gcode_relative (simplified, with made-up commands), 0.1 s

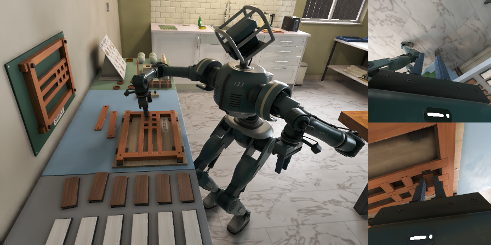R 383 -341 65, -21 -9 -97, -51 -84 19, 21. L 260 418 131, 0 0 -100, 100 -5 0, 28. Base. Camera 995 711 712, -56 -66 -50, -78 63 5

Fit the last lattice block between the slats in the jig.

T1 G91 G1 X-0.4 Y-0.1 Z-0.8 A0.0 B0.0 C0.0 S12.1
